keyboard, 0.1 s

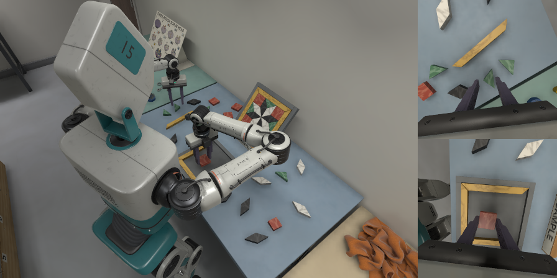R -42 857 664, 0 100 0, 86 0 51, 48. L -201 881 1093, 0 100 0, -98 0 -18, 48. Camera 927, -2 74 67, 100 2 0

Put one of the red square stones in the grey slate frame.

R> a17 f2 w6 q1 x6
